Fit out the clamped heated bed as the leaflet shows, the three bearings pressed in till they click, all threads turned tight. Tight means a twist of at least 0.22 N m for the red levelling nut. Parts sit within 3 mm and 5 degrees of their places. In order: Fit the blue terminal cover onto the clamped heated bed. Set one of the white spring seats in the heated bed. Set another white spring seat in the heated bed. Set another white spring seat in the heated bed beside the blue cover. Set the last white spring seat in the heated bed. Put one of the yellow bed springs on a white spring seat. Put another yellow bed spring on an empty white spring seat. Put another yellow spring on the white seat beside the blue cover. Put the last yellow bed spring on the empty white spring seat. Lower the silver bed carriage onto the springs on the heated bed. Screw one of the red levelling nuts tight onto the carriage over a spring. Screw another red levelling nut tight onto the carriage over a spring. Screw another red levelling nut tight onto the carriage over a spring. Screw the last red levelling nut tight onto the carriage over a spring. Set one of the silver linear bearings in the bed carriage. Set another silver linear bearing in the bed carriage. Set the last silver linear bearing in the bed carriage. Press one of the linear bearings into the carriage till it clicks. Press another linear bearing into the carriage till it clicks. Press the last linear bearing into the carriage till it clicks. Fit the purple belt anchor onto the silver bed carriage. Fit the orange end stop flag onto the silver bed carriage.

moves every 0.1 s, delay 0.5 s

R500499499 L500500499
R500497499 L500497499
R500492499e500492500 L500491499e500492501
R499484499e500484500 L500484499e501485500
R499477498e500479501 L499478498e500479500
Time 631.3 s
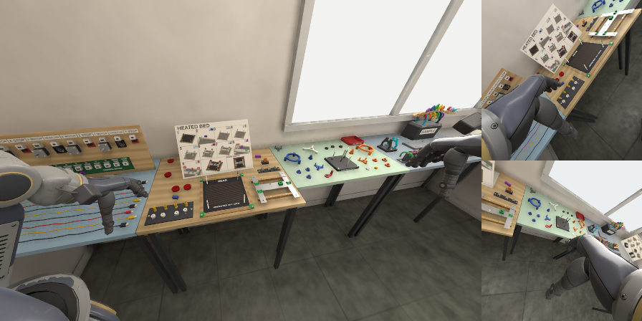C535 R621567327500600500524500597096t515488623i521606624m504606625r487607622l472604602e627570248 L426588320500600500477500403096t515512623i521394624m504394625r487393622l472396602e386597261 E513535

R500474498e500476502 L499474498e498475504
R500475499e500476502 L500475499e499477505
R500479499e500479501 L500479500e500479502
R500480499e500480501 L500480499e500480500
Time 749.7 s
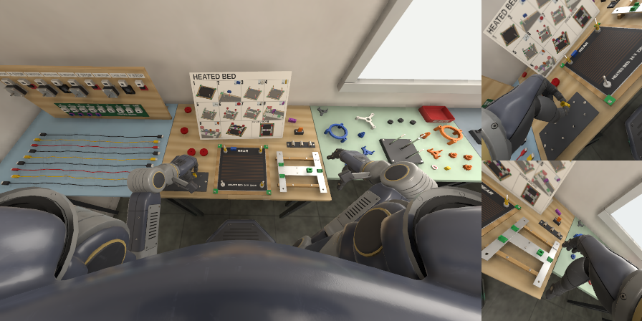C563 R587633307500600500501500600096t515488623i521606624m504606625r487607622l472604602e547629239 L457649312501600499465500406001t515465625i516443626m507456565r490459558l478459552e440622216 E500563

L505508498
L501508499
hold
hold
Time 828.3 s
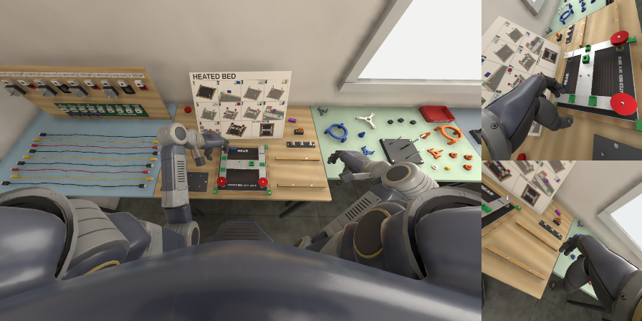C563 R587632306500600500501500600067t515505624i524587625m506588625r490540566l479540559e547629239 L475649336501600500419501442053t515487624i523419625m506419625r490460566l478461560e457629253 E500563

L458503531500483501500
L462504534500484500500
L466506539501486501500
L472508541501486501500e497482533
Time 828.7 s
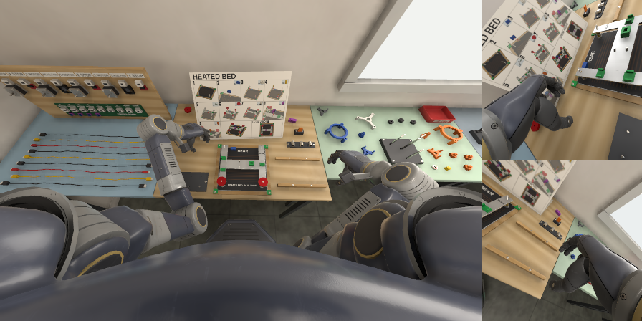C563 R587632306500600500501500600067t515505624i524587625m506588625r490540566l479540559e547629239 L455650349501600500434500425053t515487624i523419625m506419625r490460566l478461560e462627265 E500563

L479509541501485501500
L486510532501489501500
L493511518501495501500
L498511507
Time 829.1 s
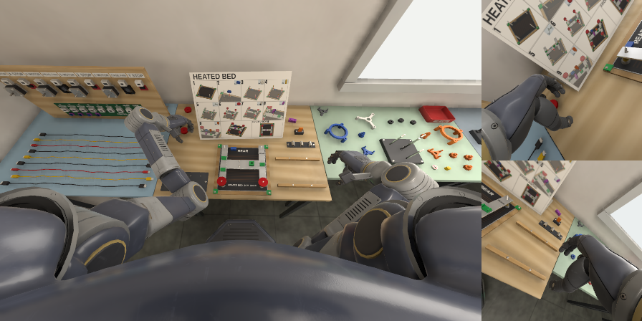C563 R587632306500600500501500600067t515505624i524587625m506588625r490540566l479540559e547629239 L437652364501600499454500411053t515487624i523419625m506419625r490460566l478461560e462622279 E500563

L500509502
L500505499
L500502499
hold
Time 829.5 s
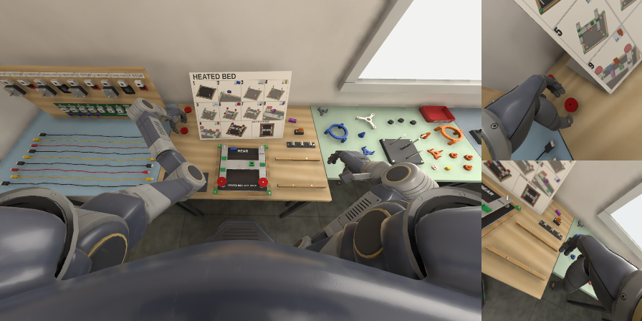C563 R587632306500600500501500600067t515505624i524587625m506588625r490540566l479540559e547629238 L428657379500600500471500404053t515487624i523419625m506419625r490460566l478461560e460614291 E500563

hold
hold
L502507500
L504514500
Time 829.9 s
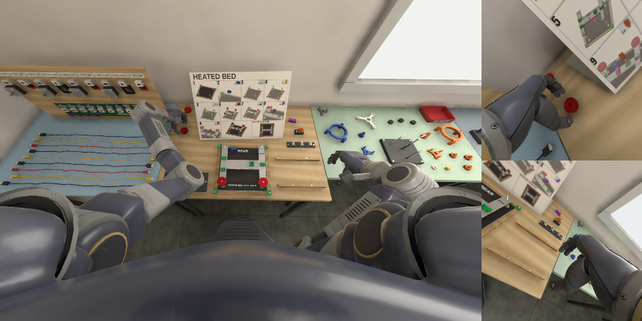C563 R587632306500600500501500600067t515505624i524587625m506588625r490540566l479540559e547629239 L428660381500600500471500404053t515487624i523419625m506419625r490460566l478461560e459614292 E500563

L502516500
L501513499
L500507499
hold
hold
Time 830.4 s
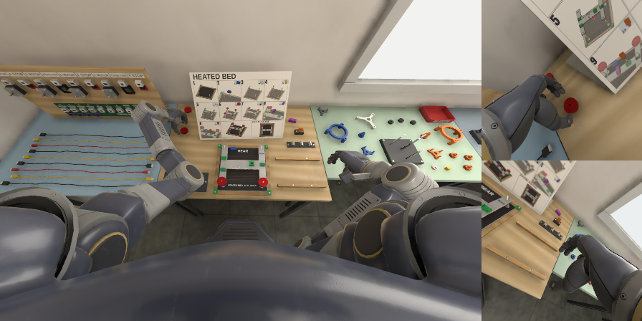C563 R587632306500600500501500600067t515505624i524587625m506588625r490540566l479540559e547629239 L428661381500600500471500404053t515487624i523419625m506419625r490460566l478461560e459614292 E500563

Lt500496500i500504500m500504500
Lt500495500i500505500m500505500
Lt500495500m500505500
Lt500495500i500505500m500505500
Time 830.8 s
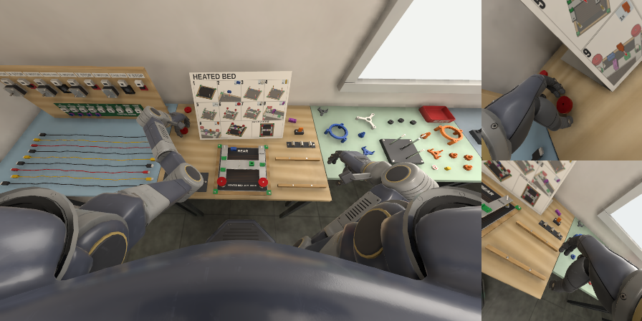C563 R587632306500600500501500600067t515505624i524587625m506588625r490540566l479540559e547629239 L429667381500600500471500404053t515487624i523419625m506419625r490460566l478461560e458615291 E500563

Lt500496500i500505500m500505500
Lt500496500m500505500
Lt500496500i500504500m500505500
Lt500495500i500504500m500505500
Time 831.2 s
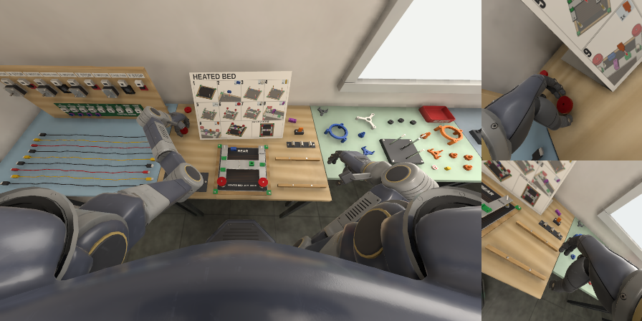C563 R587632306500600500501500600067t515505624i524587625m506588625r490540566l479540559e547629239 L429667381500600500471500404045t515484625i523423625m506423625r490460566l478461560e458615291 E500563

Lt500500499i500505500m501500500
Lt500496499i500501500m500501500
Lt501489498i500502499m500504499r500500498l501500498
Lt501485497i500504499m500506498r500500497
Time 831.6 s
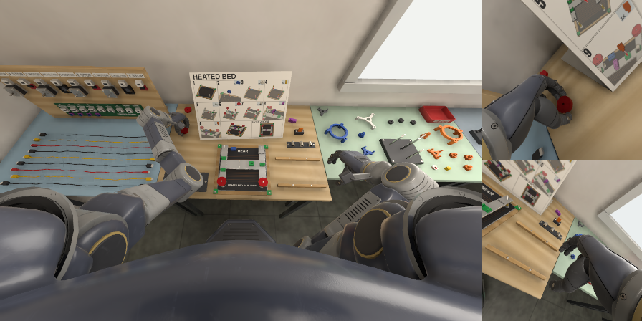C563 R587632306500600500501500600067t515505624i524587625m506588625r490540566l479540559e547629239 L429667381500600500471500404036t515480625i523428625m506429625r490460566l478461560e458615291 E500563

Li499505499l501500497
Li499507499m500507498r500500497
Lr500500497l500500498
Lr500500497l500500498
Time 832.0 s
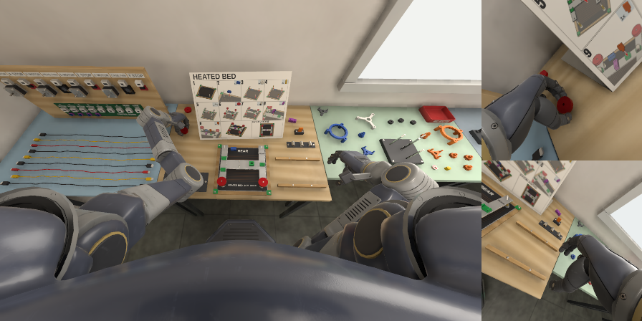C563 R587632306500600500501500600067t515505624i524587625m506588625r490540566l479540559e547629239 L429667381500600500471500404034t515480624i524430626m506431625r490460566l479461560e458615291 E500563

Lr500500497l500500498
L500499499
L500495499r500499497l500499498
L501489497500501499500
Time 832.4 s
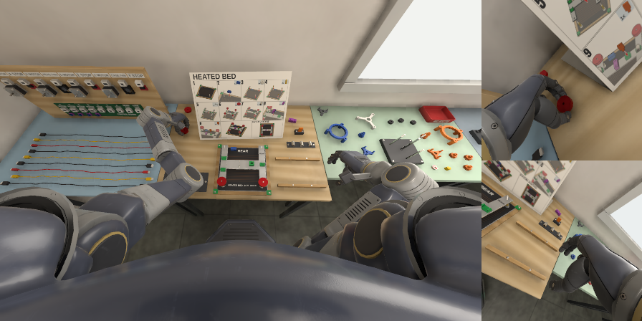C563 R587632306500600500501500600067t515505624i524587625m506588625r490540566l479540559e547629239 L429667381500600500471500404032t515477624i524430626m506431625r490460562l479461556e458615291 E500563

L504481490500506500500
L509476480500510500500r499499498l500499498
L515478468500514500500e508509485
L521481460500516500500t501486497i499508498m500507497
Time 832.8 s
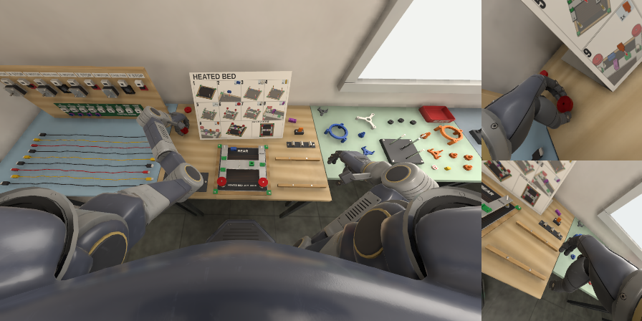C563 R587632306500600500501500600067t515505624i524587625m506588625r490540566l479540559e547629239 L429667381500600500471500404032t515477624i524430626m506431625r490460559l479460554e458615291 E500563

L530485462499517500500r500498499
L538488468499517500500
L543491476499517499500i499507498
L546493483499518499500
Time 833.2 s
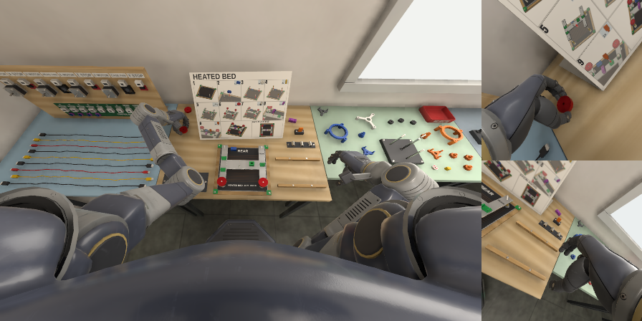C563 R587632306500600500501500600067t515505624i524587625m506588625r490540566l479540559e547629239 L432659375500600501461501408032t515477624i524430626m506431625r490458557l478459552e459616289 E500563

L550494489500518500500
L552495491500517500500e510500494
L553495492500516499500e511498497
L553494493500516499500e510497500
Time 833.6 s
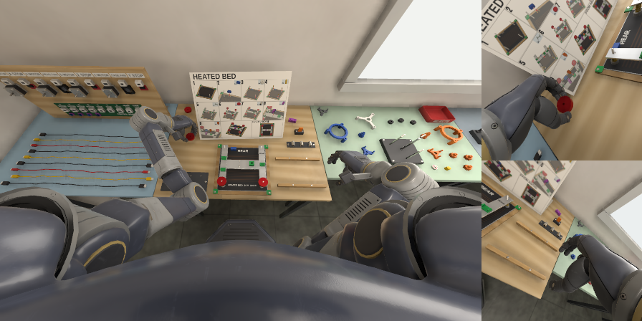C563 R587632306500600500501500600067t515505624i524587625m506588625r490540566l479540559e547629239 L446652360499600501439500421031t515477624i524430625m507432625r490457556l478459551e462622278 E500563

L552495493499516500500e510496502
L552495493500516500500e511495504
L552494494500516499500
L552495493500516499500
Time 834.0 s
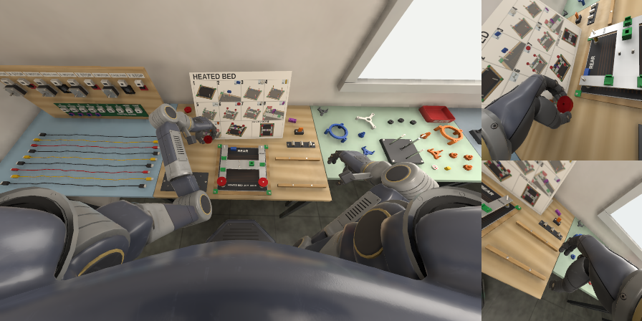C563 R587632306500600500501500600067t515505624i524587625m506588625r490540566l479540559e547629239 L468650355500600501420500439031t515477624i524430625m507432625r490457556l478459551e465623273 E500563

L552495493500516500500
L552494493500516500500
L547496494500516499500
L540498495501514499500
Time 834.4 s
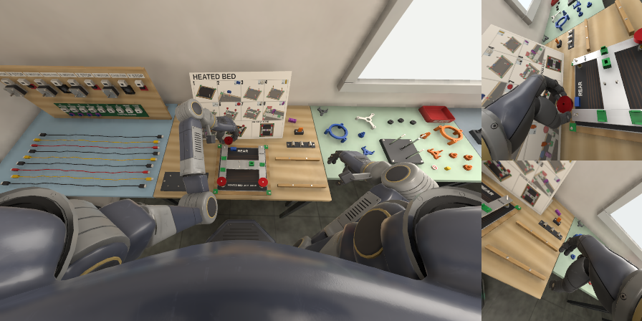C563 R587633306500600500501500600067t515505624i524587625m506588625r490540566l479540559e547629239 L491648352500600500408500461031t515477624i524430625m507432625r490457556l478459551e470622273 E500563

L527502496501509499500e511492504
L514506497
L505508498
L500508498
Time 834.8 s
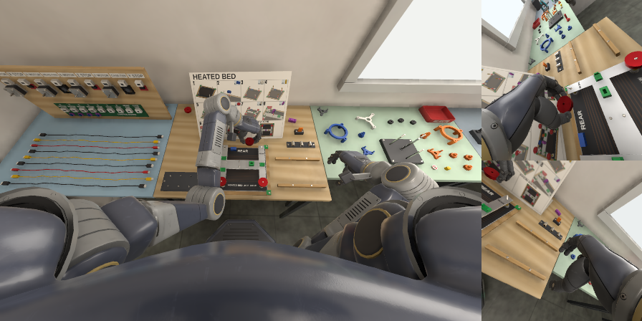C563 R587633306500600500501500600067t515505624i524587625m506588625r490540566l479540559e547629239 L514646349499600500401499485031t515477624i524430625m507432625r490457556l478459551e475618277 E500563

L499505499
hold
hold
hold
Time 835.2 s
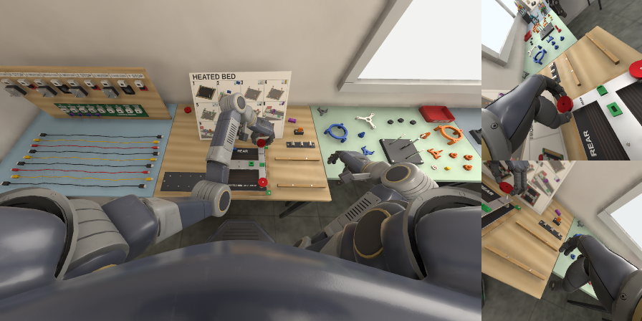C563 R586633306500600500501500600067t515505624i524587625m506588625r490540566l479540559e547629239 L525648348500600500400500496031t515477624i524430625m507432625r490457556l478459551e480615279 E500563

hold
hold
hold
L498499499
hold
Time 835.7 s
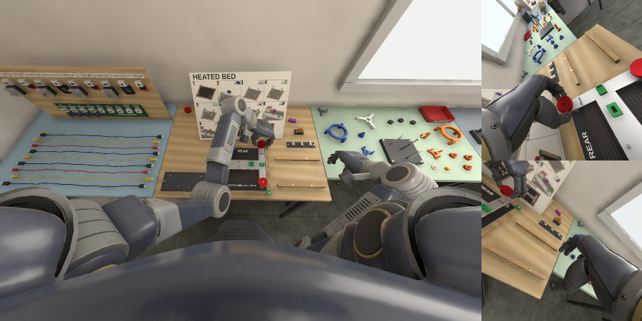C563 R586633306500600500501500600067t515505624i524587625m506588625r490540566l479540559e547629239 L525650348500600500400500496031t515477624i524430625m507432625r490457556l478459551e480615278 E500563

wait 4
Lt500486497m500506498
hold
hold
L500500499
L500502499
L500503499
L499503499
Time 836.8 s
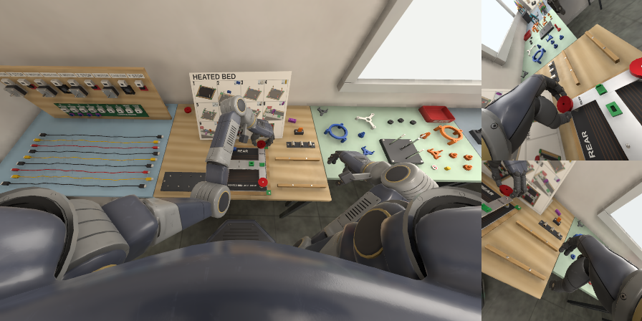C563 R586633306500600500501500600067t515505624i524587625m506588625r490540566l479540559e547629239 L525650348500600500400500496031t515477624i524430625m507432625r490457556l478459551e479616278 E500563

L499504499
L499506499
L499507499
L499509499
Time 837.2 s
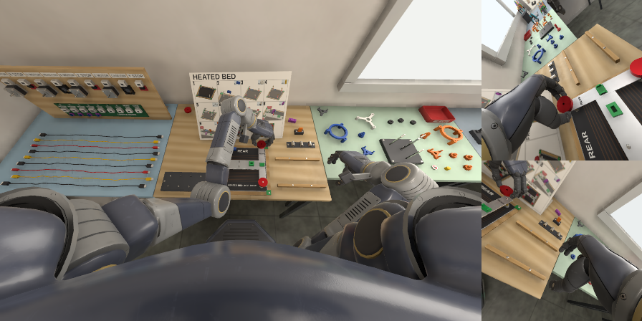C563 R586633306500600500501500600067t515505624i524587625m506588625r490540566l479540559e547629239 L525650348500600500400500496031t515477624i524430625m507432625r490457556l478459551e479616278 E500563

L499509498
hold
Lt501493499i500503500m499504500
Lt500499501i500500501m500501501
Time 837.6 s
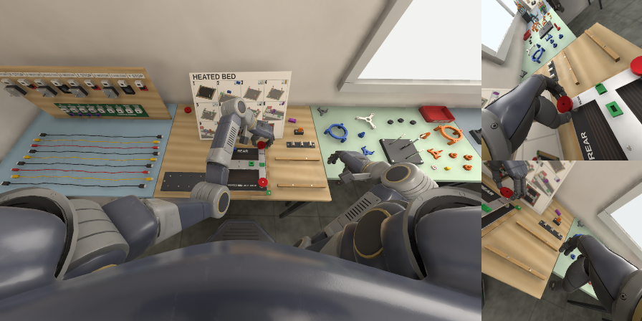C563 R587633306500600500501500600067t515505624i524587625m506588625r490540566l479540559e547629239 L525652348501600500400501496031t515478624i524431625m507432625r490457556l478459551e479616278 E500563

Lt500503501m500499501
Lt500502501i500501501m500500501r500501501l500500501
Lt500500501m500501500r500501502
Lt500499500m500502500
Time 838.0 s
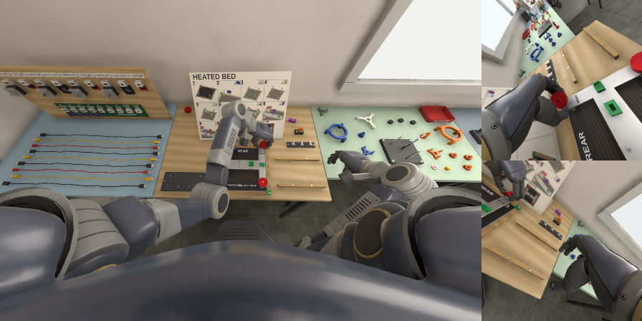C563 R586633306500600500501500600067t515505624i524587625m506588625r490540566l479540559e547629239 L525655348500600500400500496014t515466622i523437624m507437623r490457556l478459551e479616278 E500563

Lt500498500i500502500
L501499499t500502500i501498500m500497501r500501502l501500501
L503499499t500510501i501491500m500490501l501503503
L504499499t500515501i501487500m500486501r500502506l500501504
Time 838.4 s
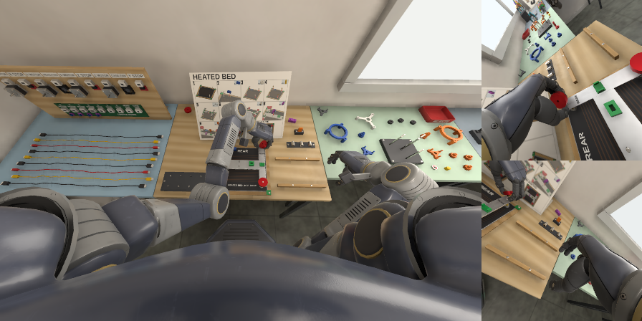C563 R587633306500600500501500600067t515505624i524587625m506588625r490540566l479540559e547629239 L525655348500600500400500496015t515467623i523437625m506438624r490457556l478459551e479616278 E500563

L505498501i500489500m500488500r500500505l500501506
L507498508r500500504
L509499515r500500502l501501503
L514500512r500500502
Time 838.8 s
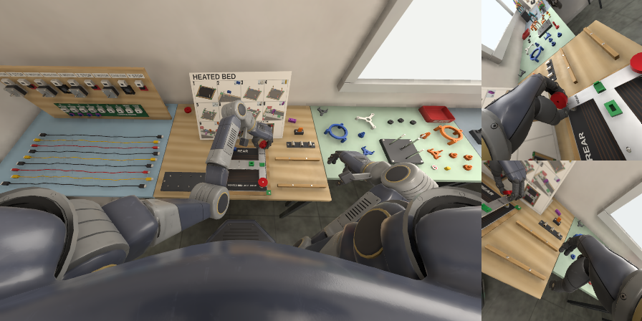C563 R587633306500600500501500600067t515505624i524587625m506588625r490540566l479540559e547629239 L525655348500600500400500496014t515467623i523438625m506439624r490458558l478459552e479616278 E500563

L519500503r500500502
L518499491
L513498482r500501501
L502499478500500500500
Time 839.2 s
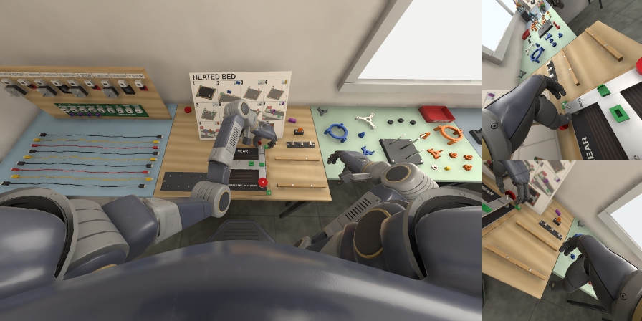C563 R586633306500600500501500600067t515505624i524587625m506588625r490540566l479540559e547629239 L528654349500600500400500496042t515481624i524425625m506424625r490459564l478461558e480615280 E500563

L491500479
L483500487
L479500496
L480500507
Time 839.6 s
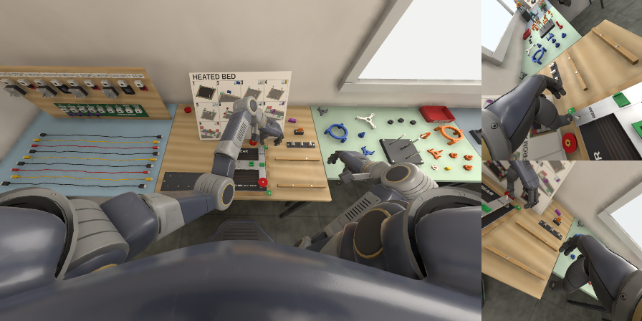C563 R586633306500600500501500600067t515505624i524587625m506588625r490540566l479540559e547629238 L536654351500600500400500496043t515482624i524424625m506424625r490459566l479461560e483611282 E500563

L485500515
L496499519
L507499519e510486518
L516499512e512487513
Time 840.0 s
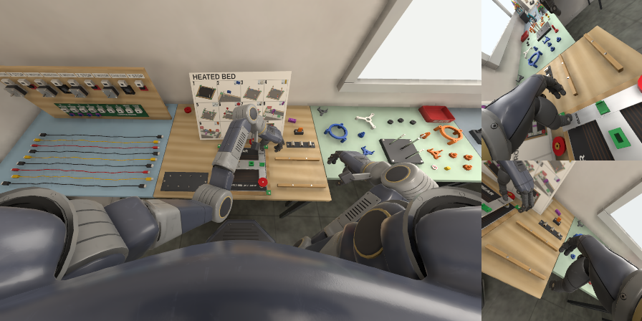C563 R586633306500600500501500600067t515505624i524587625m506588625r490540566l479540559e547629239 L533654343500600500400500496043t515482624i524424625m506424625r490460566l479461560e480616276 E500563

L520499502
L518499491
L513499483
L502500479
